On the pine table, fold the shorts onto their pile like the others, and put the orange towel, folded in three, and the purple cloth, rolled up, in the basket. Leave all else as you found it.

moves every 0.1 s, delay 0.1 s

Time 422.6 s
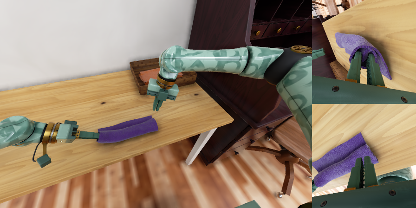C546 R499596332477597492597524502004e581536315 L442606307578558525437574524012e368542237 E486546

R489503499507468497500
R489503499507468497500
R489503499507468497500
R489503500507468497500
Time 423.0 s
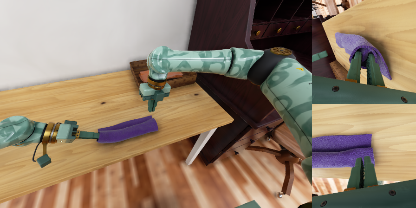C546 R495597332486599492586516548004e572538317 L442606307578558525437574524012e368542237 E486546

R490503500507468497500
R489503500507468497500
R488505500503468498500
R487508499496466499500
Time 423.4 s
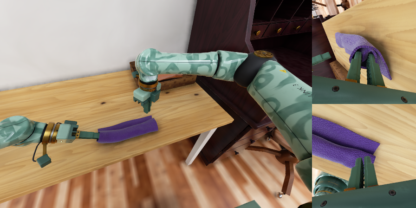C546 R490599332494600497555506583004e564540318 L442606307578558525437574524012e368542237 E486546

R487511498491465500500
R487511497489465500500
R488511497488464500500
R488511498488464499500
